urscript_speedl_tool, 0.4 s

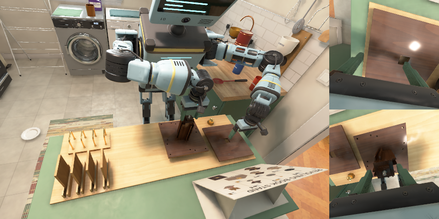R 189 534 506, 0 100 0, -97 0 -26, 64. L 518 678 533, 0 100 0, -97 0 -25, 104. Base. Camera 749, 9 70 71, 99 -13 0

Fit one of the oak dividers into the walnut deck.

speedl(in_tool([0.036, 0.121, -0.120, 0.00, 0.00, 0.02]), a=5) # right
rq_move(191) # right
speedl(in_tool([0.000, 0.000, 0.000, 0.00, 0.00, 0.00]), a=5) # left
rq_move(14) # left
set_base([0.000, 0.000, 0.000])
